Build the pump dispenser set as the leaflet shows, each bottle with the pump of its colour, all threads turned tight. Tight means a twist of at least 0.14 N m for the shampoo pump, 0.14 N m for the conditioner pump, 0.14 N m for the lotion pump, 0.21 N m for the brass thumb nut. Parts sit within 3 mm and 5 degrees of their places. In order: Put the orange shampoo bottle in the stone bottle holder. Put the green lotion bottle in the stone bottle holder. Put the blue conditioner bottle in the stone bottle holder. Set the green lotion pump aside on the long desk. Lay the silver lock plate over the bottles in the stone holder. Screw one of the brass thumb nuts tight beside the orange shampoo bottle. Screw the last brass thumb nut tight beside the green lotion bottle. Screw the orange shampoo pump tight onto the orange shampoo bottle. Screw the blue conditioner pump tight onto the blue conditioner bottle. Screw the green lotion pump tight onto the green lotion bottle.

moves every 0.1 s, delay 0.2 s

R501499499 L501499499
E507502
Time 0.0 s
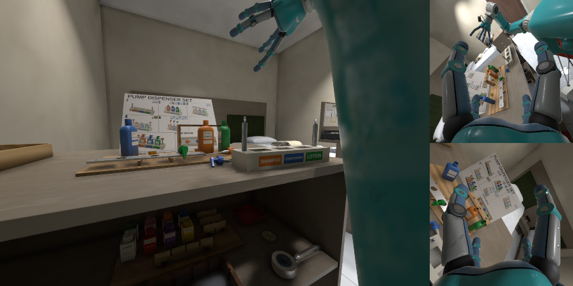C506 R529441352431527568567487573126t500427623i572500623m500572623r428500623e607483335 L434446263586516549550500413126t500573623i573500623m500427623r427500623e387500200 E454506

E526507
L500498500 E554515
E584523
E613531
E637537
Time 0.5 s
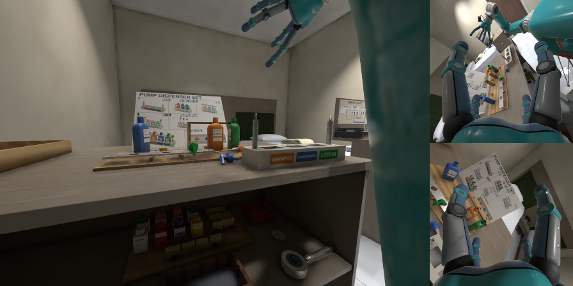C507 R540441349438527574573487567126t500427623i572500623m500572623r428500623e616482325 L437446269590516541542500409126t500573623i573500623m500427623r427500623e385500211 E459507

E654542
E663544
E664545
E657543
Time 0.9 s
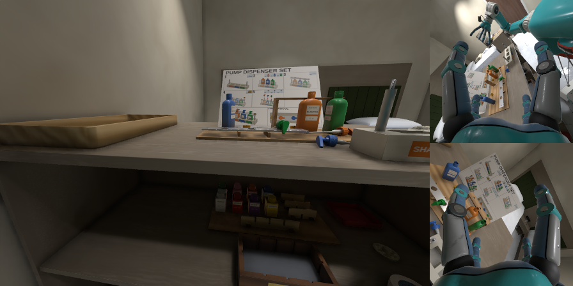C516 R598437314484527595597487520126t500427623i572500623m500572623r428500623e651479255 L469442298598516489489500401126t500573623i573500623m500427623r427500623e394496275 E490516

E643539
E621533
E592525
E559516
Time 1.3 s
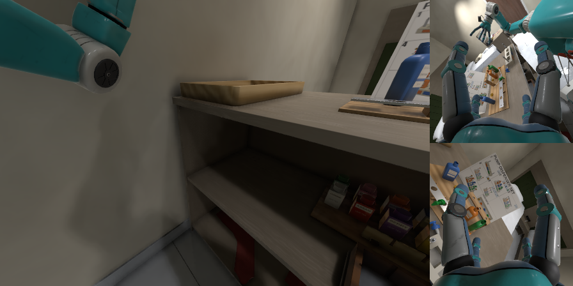C526 R633433236548527584588487454126t500427623i572500623m500572623r428500623e636474157 L523438306569516430429500430126t500573623i573500623m500427623r427500623e450492335 E529526

hold
hold
hold
hold
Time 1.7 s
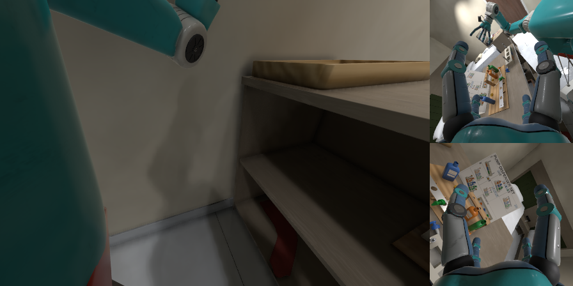C531 R629431195572527564568487428126t500427623i572500623m500572623r428500623e607472119 L547436297543516411410500456126t500573623i573500623m500427623r427500623e487490347 E548531

hold
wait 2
E501490
E504465
E507433
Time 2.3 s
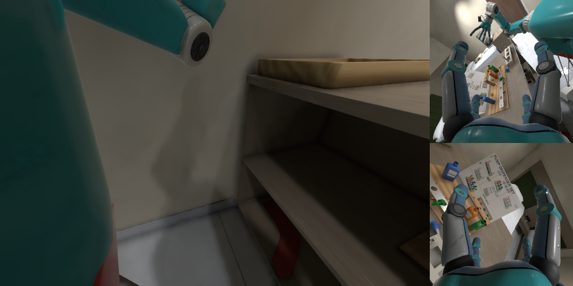C532 R628431194573527563567487427126t500427623i572500623m500572623r428500623e606472118 L548436296542516411409500458126t500573623i573500623m500427623r427500623e489490348 E549531

E509406
E509397
E508410
E505440
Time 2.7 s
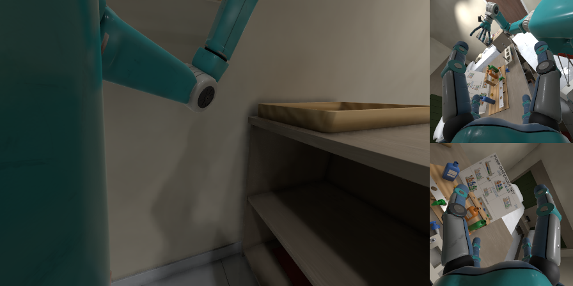C515 R627438189575527561565487425126t500427623i572500623m500572623r428500623e602479114 L550442294539516409408500460126t500573623i573500623m500427623r427500623e492496347 E550515

hold
hold
hold
hold
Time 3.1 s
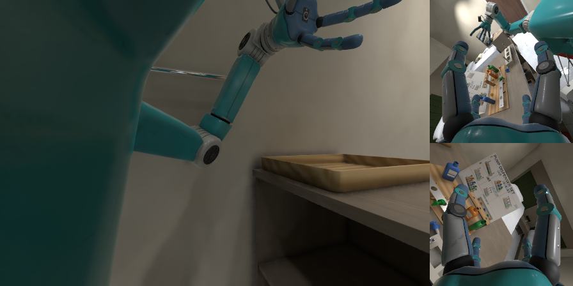C501 R626444187576527559564487424126t500427623i572500623m500572623r428500623e600485112 L551449293537516409407500462126t500573623i573500623m500427623r427500623e495502348 E551500

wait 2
L491498493494505498500
L482497487488511496500
L477496484485514495500
L476495482483515495500
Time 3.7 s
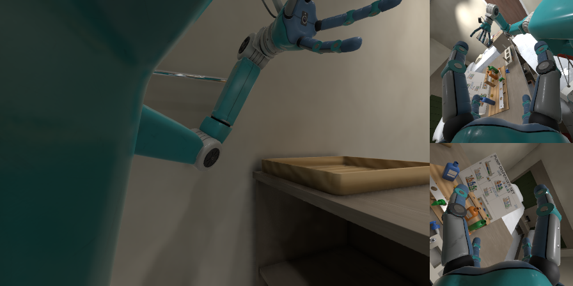C500 R626444187576527559564487424126t500427623i572500623m500572623r428500623e600485112 L550448292535513407406500465126t500573623i573500623m500427623r427500623e496504347 E552500

L475495481482516495500
L474496481482516495500
L474496480482516494500
L475495480482516494500
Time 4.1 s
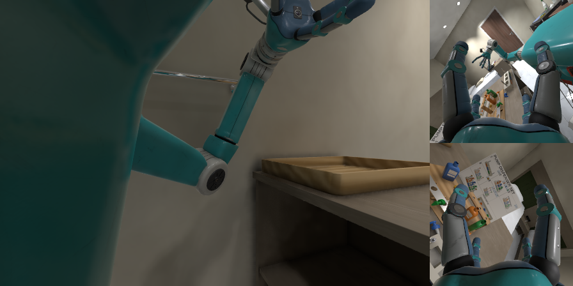C500 R626444187576527559564487424126t500427623i572500623m500572623r428500623e600485112 L539447285514487402401501486126t500573623i573500623m500427623r427500623e499518339 E552500

L475495480482516495500
L474495480482516495500
L474495480482516495500
L476496481483515495500
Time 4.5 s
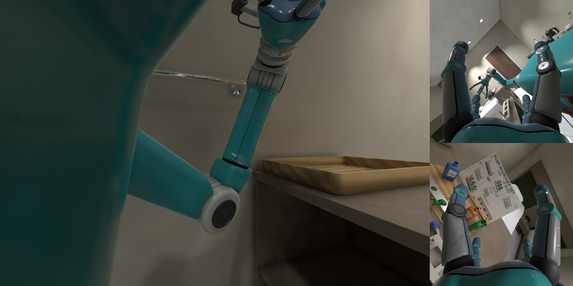C500 R626444187576527559564487424126t500427623i572500623m500572623r428500623e600485112 L528444277489461408401508508126t500573623i573500623m500427623r427500623e504531324 E552500

L485497488490509497500
hold
L499499500
L500499500500500500500
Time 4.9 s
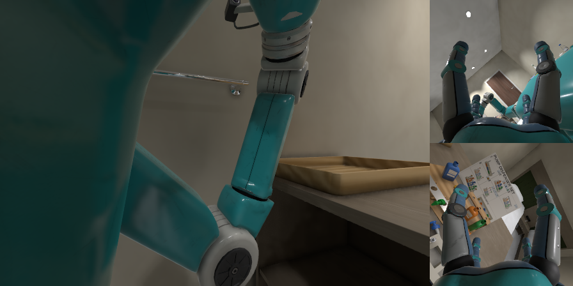C500 R626444187576527559564487424126t500427623i572500623m500572623r428500623e600485112 L518443270470444423405518525126t500573623i573500623m500427623r427500623e507540307 E552500

hold
R500496500 L499497499
R499493500e501496501 L499494499e500495498
R498490499e501493501 L499490499e500490496
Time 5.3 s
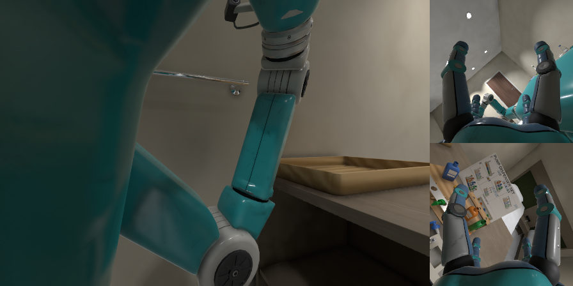C500 R626444187576527559564487424126t500427623i572500623m500572623r428500623e600485112 L518443270469443424405518525126t500573623i573500623m500427623r427500623e507540306 E552500

R498486499e500490500 L499487499e499487495
R499484499e499486500 L499484499e499484495
R500480499e499483499 L499480500500500499500e499480495
R500477499e498480499 L499477500e499477496
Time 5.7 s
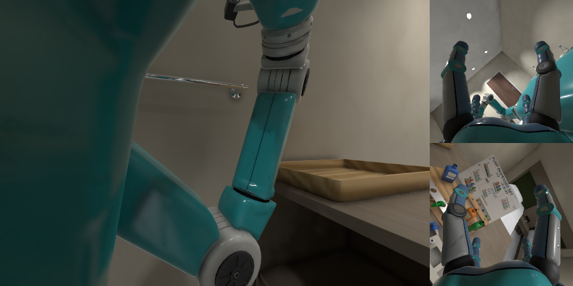C500 R626443187576526559564487424126t500427623i572500623m500572623r428500623e600486113 L518442270469443424405518525126t500573623i573500623m500427623r427500623e508540305 E552500

R499474499e498477499 L499475499e500476496
R499473500e498475499 L499474499e501476497
R499476500e498478499 L499476500e500477497
R499478500e498480499 L500478500e499478497
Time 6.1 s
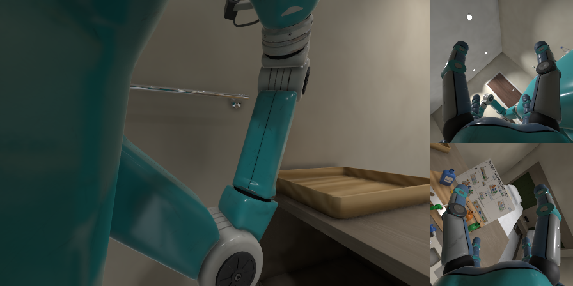C500 R626442187576527559564487424126t500427623i572500623m500572623r428500623e600484112 L518441270469444424405519525126t500573623i573500623m500427623r427500623e508538303 E552500

R499478499e498481499 L500478499e499479497
R499479499e498482498 L499479499e498480497
R499480500e498482499 L499480500e498480497
R500480500e498482499 L499480500e498480497
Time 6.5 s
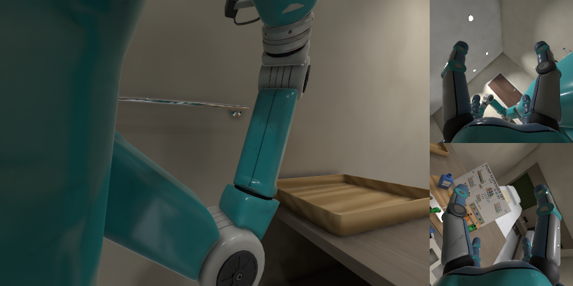C500 R626442187576527559564487424126t500427623i572500623m500572623r428500623e599485112 L518441270469444424405519525126t500573623i573500623m500427623r427500623e508539303 E552500

R500479500e498481499 L500479500e499479497
R500479500e498481499 L500479500e498479497
R499477500e498479499 L499478499e498478497
R499478499e499480499 L499478499e498479497
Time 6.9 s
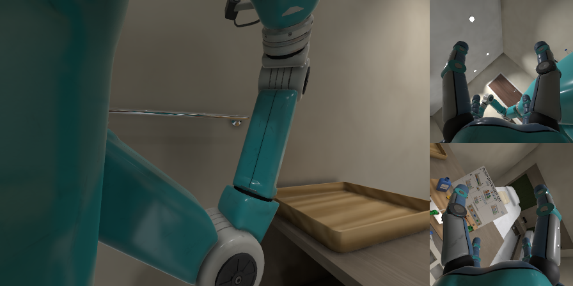C500 R627443187576527559564487424126t500427623i572500623m500572623r428500623e599485112 L518442270469444424405519525126t500573623i573500623m500427623r427500623e507539302 E552500

R499477499e499480499 L499477500e499478498
R500478500e499480499 L500478500e499478498
R500479500e499480499 L500479500e498479497
R500478500e499480499 L500478500e499478498
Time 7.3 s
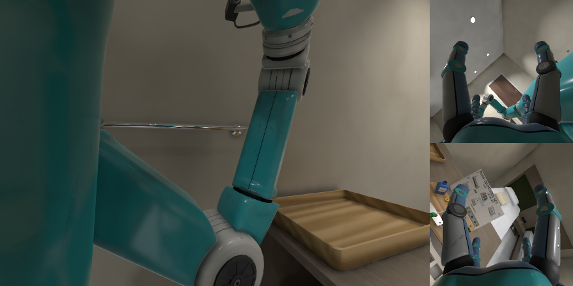C500 R627443187576527559564487424126t500427623i572500623m500572623r428500623e598486111 L518442270469444423405519525126t500573623i573500623m500427623r427500623e507539301 E552500

R499478499e499480499 L499478500e499479498
R499478500e499480499 L499478500e499479498
R500477500e499479500 L499477499e499479498
R500478500e500480500 L500478499e499479498
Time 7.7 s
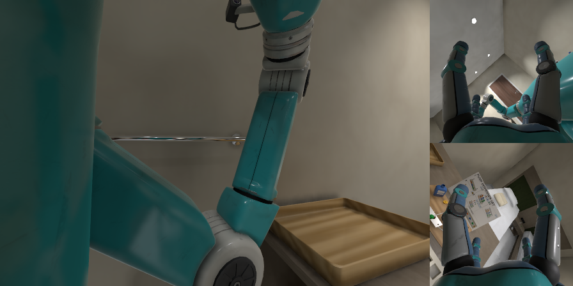C500 R627444187576527559564487424126t500427623i572500623m500572623r428500623e598486111 L518443271469444424405519525126t500573623i573500623m500427623r427500623e507539300 E552500

R499477499e499479500 L500478500e499479498
R499478499e499480500 L499479500e499479498
R500478500e499479500 L499477500e499479498
R500478500e500479500 L500477500e500478498
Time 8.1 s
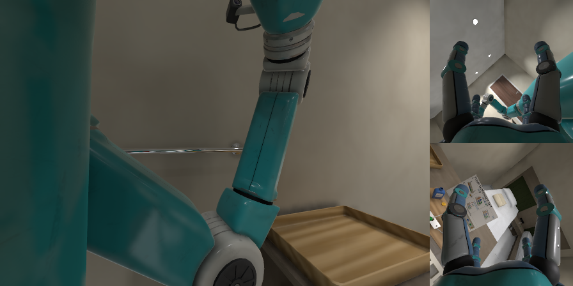C500 R627444187576527559564487424126t500427623i572500623m500572623r428500623e598486111 L519443271469444423405519525126t500573623i573500623m500427623r427500623e506539299 E552500

R499477500e500479500 L500477499e500478499
R499477500e500479500 L499478499e500479499
R499478500e500480500 L499478500e500480499
R500479499e500481500 L500479500e500480498
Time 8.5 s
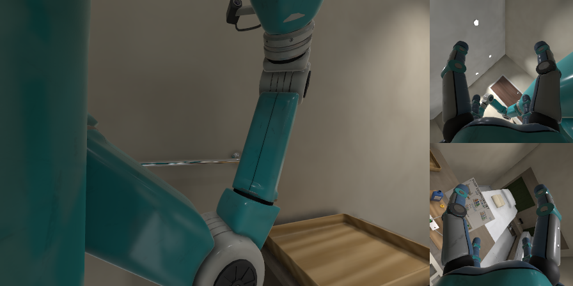C500 R627444187576527559564487424126t500427623i572500623m500572623r428500623e598486111 L519443271469444423405519525126t500573623i573500623m500427623r427500623e506539299 E552500

R500480499e500482500 L500480499e499481498
R500479499e500481500 L499479499e499481498
R499478500e500480500 L499478500e500480499
R499479500e500480501 L499479500e500480498
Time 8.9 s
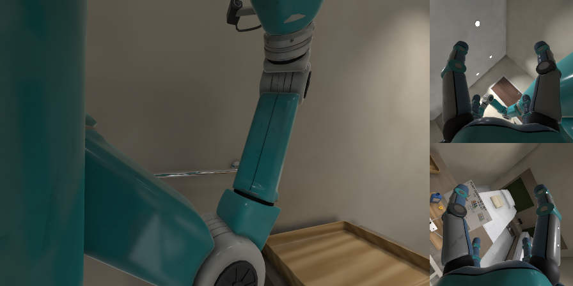C500 R627444187576527559564487424126t500427623i572500623m500572623r428500623e597486111 L519443271469444424405519525126t500573623i573500623m500427623r427500623e506539298 E552500

R499479500e501481501 L500479500e499480498
R500479499e501481501 L499479499500500501500e499480498
R500479499e500481501 L499479499e499481498
R499482500e500484501 L499482500e498483497
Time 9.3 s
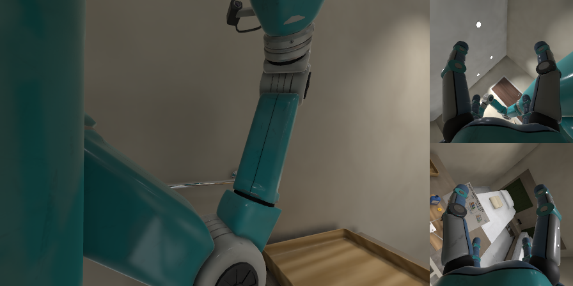C500 R627445187576527559564487424126t500427623i572500623m500572623r428500623e598486111 L519444271469444424405518525126t500573623i573500623m500427623r427500623e506538297 E552500

R499486500e501488501 L500486500e498485497
R499490500e501492501 L500490500e499490497
R500494499 L500493499e500494498
R500496499
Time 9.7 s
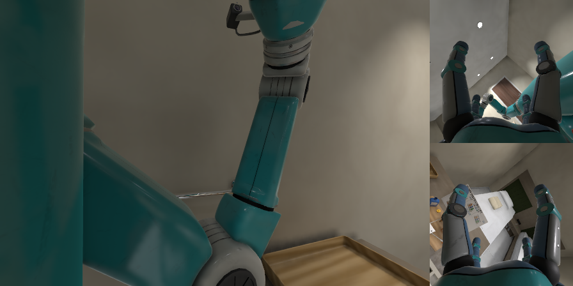C500 R627446187576527559564487424126t500427623i572500623m500572623r428500623e598488111 L519445271469443424405518525126t500573623i573500623m500427623r427500623e506540296 E552500

hold
R499498500
L499498500
hold
B500500501
B500500505
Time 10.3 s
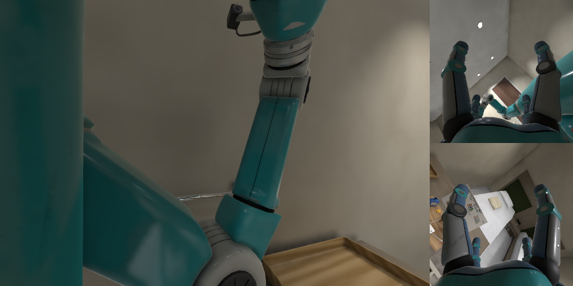C500 R627446187576527559564487424126t500427623i572500623m500572623r428500623e598488112 L519445271469443424405518525126t500573623i573500623m500427623r427500623e506539296 E552500

B500500514
B500500526
L498499499 B500501536
R499499501 B500502544
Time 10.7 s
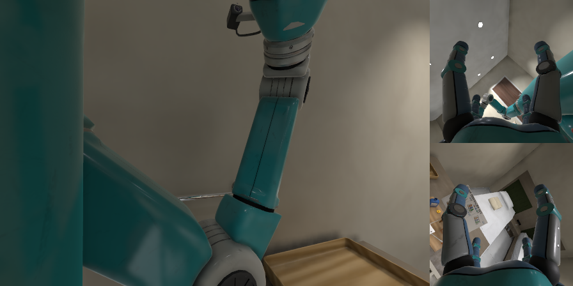C500 R627446188576527559564487424126t500427623i572500623m500572623r428500623e598488112 L519445271469443424405518525126t500573623i573500623m500427623r427500623e506539296 E552500

L500499501 B500503553
B500503560
R500498500 B500505566
R500498500 B500506572
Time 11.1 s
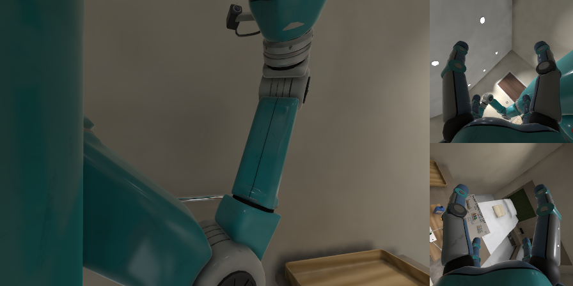C500 R627446188576527559564487424126t500427623i572500623m500572623r428500623e598487112 L519445271469443424405518525126t500573623i573500623m500427623r427500623e506539296 E552500

B500508577
B500510580
R499499500 L499499500 B500512582
B501514582
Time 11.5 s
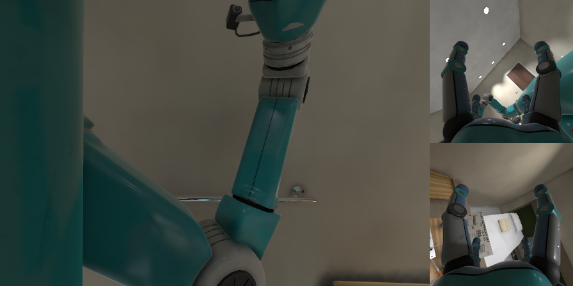C500 R628446188576527559564487424126t500427623i572500623m500572623r428500623e601487115 L519445271469443424405518525126t500573623i573500623m500427623r427500623e504539296 E552500

B501516582
B501518577
B500520572
B500522567
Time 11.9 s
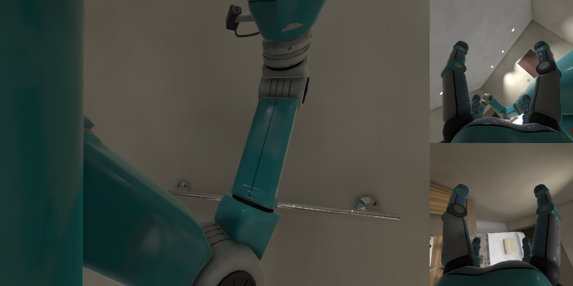C500 R627446188576527559564487424126t500427623i572500623m500572623r428500623e598487112 L519445271469443424405518525126t500573623i573500623m500427623r427500623e506540296 E552500

B499524560
B499526554
B498528550
B498529542
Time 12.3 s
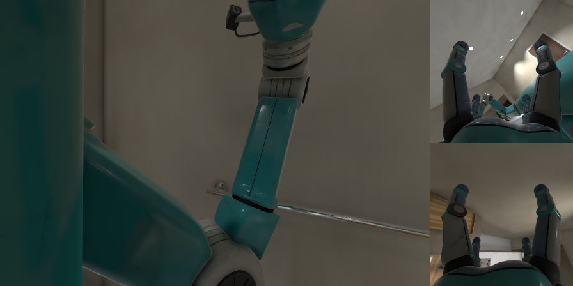C500 R627446188576527559564487424126t500427623i572500623m500572623r428500623e598487112 L519445271469443424405518525126t500573623i573500623m500427623r427500623e506540296 E552500

R499498499 B498531536
B497532526
R499499499 B497533515
B497533511
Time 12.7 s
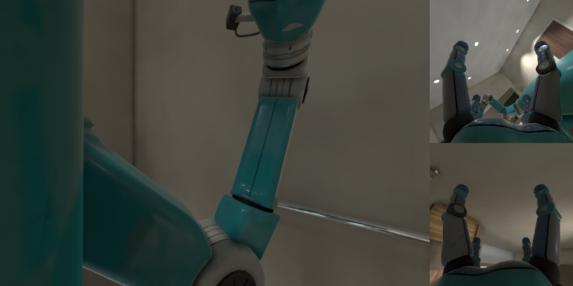C500 R627446188576527559564487424126t500427623i572500623m500572623r428500623e598487112 L519445271469443424405518525126t500573623i573500623m500427623r427500623e506540296 E552500

B504534503
B518534499
B533533487
R508501505 B542531481
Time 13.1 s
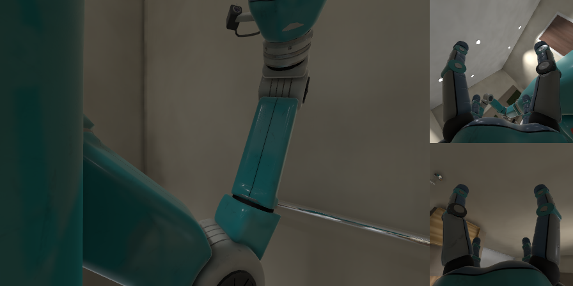C500 R627446188576526559564487424126t500427623i572500623m500572623r428500623e599487113 L518445271469444423405518525126t500573623i573500623m500427623r427500623e506540297 E552500

B544530479
L499498498 B539530479
B527529478
B512529476
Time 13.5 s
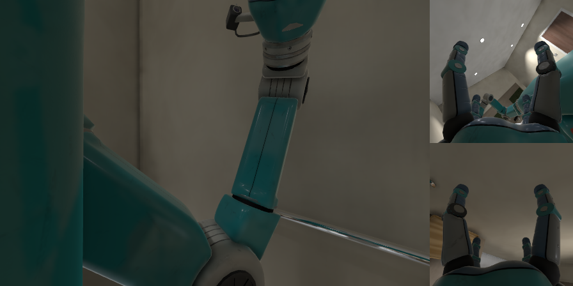C500 R627447188576527559564487424126t500427623i572500623m500572623r428500623e597487111 L519445271470443424405518525126t500573623i573500623m500427623r427500623e505539295 E552500

B501529471
B497529469
R497498497 B495527473
B495526463
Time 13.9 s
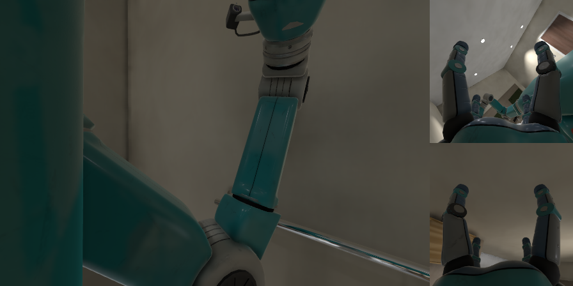C500 R627446188576527559564487424126t500427623i572500623m500572623r428500623e598487111 L519445271469443424405518525126t500573623i573500623m500427623r427500623e505539295 E552500

B496526454
R499499498 B495524446
B495523438
L499499498 B495520437
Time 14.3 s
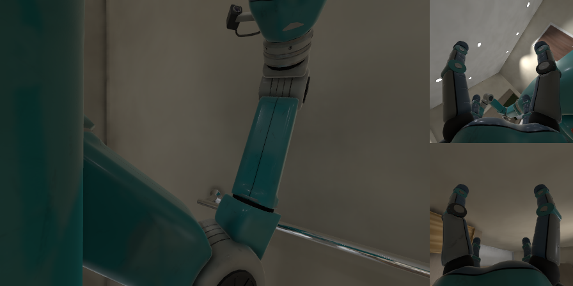C500 R627446187576527559564487424126t500427623i572500623m500572623r428500623e598487112 L519445271469443424405518525126t500573623i573500623m500427623r427500623e506539296 E552500

B496518429
R501499500500501500500 B496517421
B496515420
R498499498 B497512425
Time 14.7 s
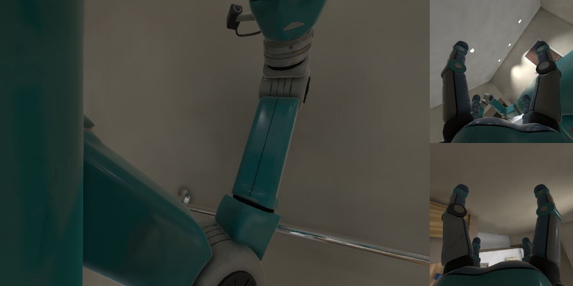C500 R627446187576527559564487424126t500427623i572500623m500572623r428500623e598488112 L519445271469443424405518525126t500573623i573500623m500427623r427500623e506539296 E552500

L500499500 B498509428
R502500501 B498508427
B499507428
B500504440
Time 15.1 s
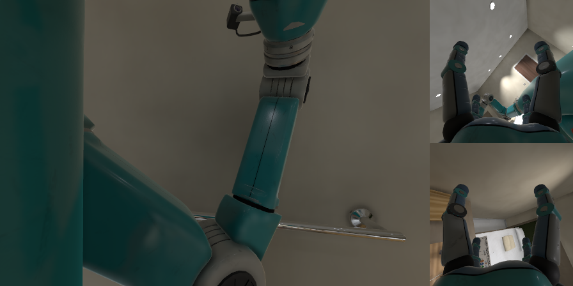C500 R627446187576526559563487424126t500427623i572500623m500572623r428500623e598488112 L519445271469443424405518525126t500573623i573500623m500427623r427500623e506539296 E552500

B500502450
L502499501 B501502457
R500499501 B501501468
B501500479
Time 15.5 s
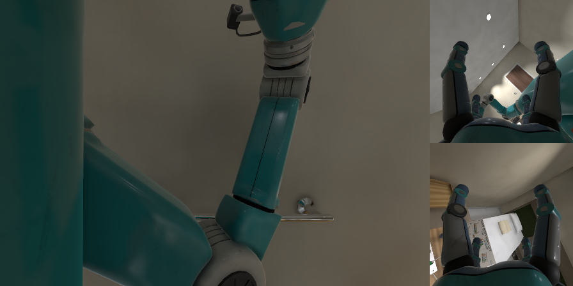C500 R627446187576526559563487424126t500427623i572500623m500572623r428500623e598488112 L519445271469443424405518525126t500573623i573500623m500427623r427500623e506539296 E552500

B501499489
R501499501500499500500 L499499500 B504498487
B508498474
R499498498500500500500 L499499499 B511497457
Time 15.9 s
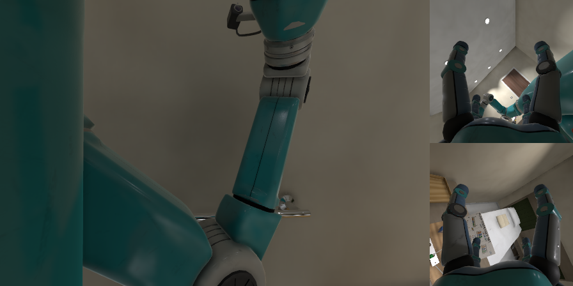C500 R627446187576527559563487424126t500427623i572500623m500572623r428500623e598487111 L519445271469443424405518525126t500573623i573500623m500427623r427500623e506539296 E552500

B514496444
R500500499 B517495435
R500500499 L501499500 B519494431
B519492435
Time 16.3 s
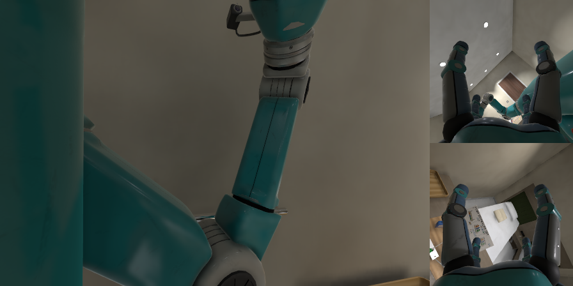C500 R627446187576526559564487424126t500427623i572500623m500572623r428500623e598488112 L519445271469443424405518525126t500573623i573500623m500427623r427500623e506540296 E552500

B517490446
B514488462
R500499501 B511487480
B506486496
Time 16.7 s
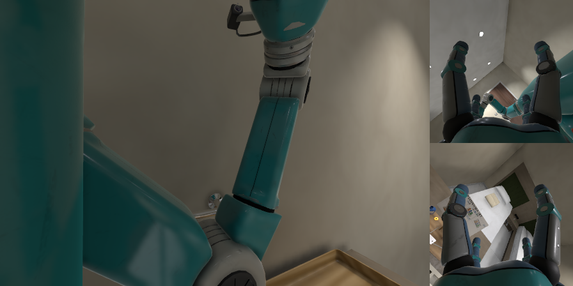C500 R627446187576527559564487424126t500427623i572500623m500572623r428500623e598488112 L519445271469443424405518525126t500573623i573500623m500427623r427500623e506539296 E552500

R499498502
L496498498
hold
hold
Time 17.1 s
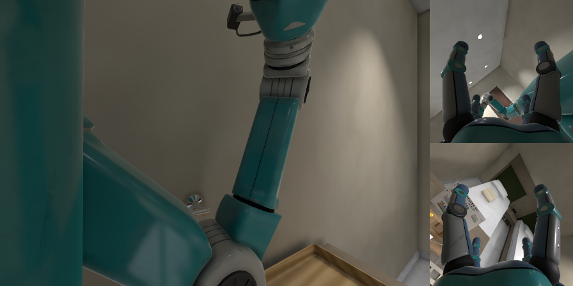C500 R627446188576527559564487424126t500427623i572500623m500572623r428500623e598487111 L519445271469443424405518525126t500573623i573500623m500427623r427500623e505539295 E552500

R500499499
hold
hold
hold
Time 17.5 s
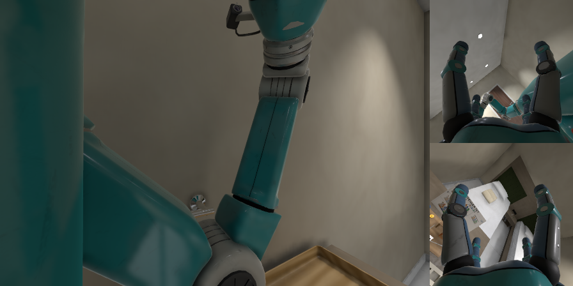C500 R627446187576527559564487424126t500427623i572500623m500572623r428500623e598487112 L519445271469443424405518525126t500573623i573500623m500427623r427500623e506539296 E552500

B500500500 E496502
E480508
E455518
E425530
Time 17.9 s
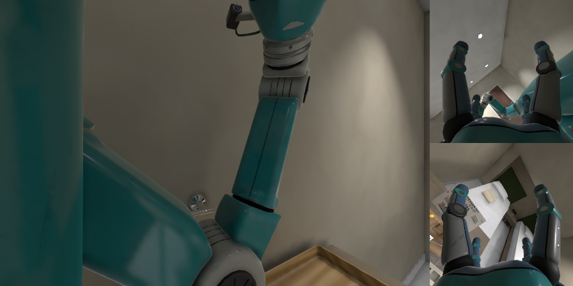C500 R627446188576526559564487424126t500427623i572500623m500572623r428500623e599487112 L519445271469443423405518525126t500573623i573500623m500427623r427500623e506539296 E551500

E396542
R499498498 E371552
E351560
E339564
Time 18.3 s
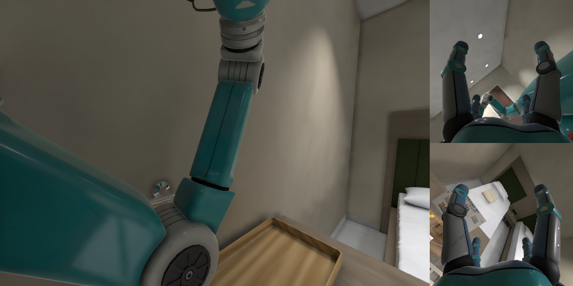C506 R633444221558526577581487443126t500427623i572500623m500572623r428500623e626485140 L507442272491443418402518499126t500573623i573500623m500427623r427500623e488537293 E536506

E333567
E333567
E342563
E357557
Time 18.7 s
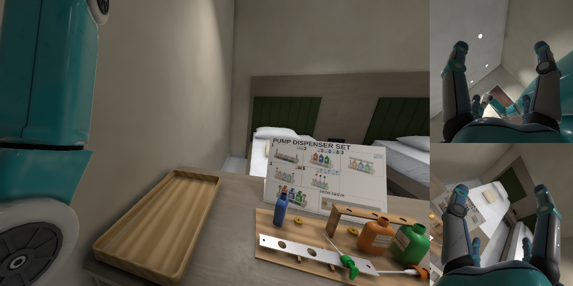C522 R610437301498527596599487506126t500427623i572500623m500572623r428500623e653479233 L478436263543443430423518438126t500573623i573500623m500427623r427500623e450531268 E498521

E378548
E405538
E436526
hold
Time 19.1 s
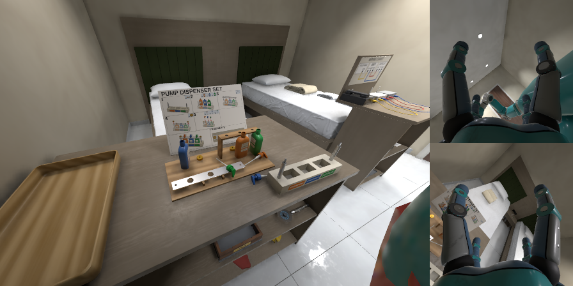C536 R544431350440527576576487564126t500427623i572500623m500572623r428500623e620473322 L461430241577443470476518405126t500573623i573500623m500427623r427500623e436525228 E461536

hold
hold
R500499499
hold
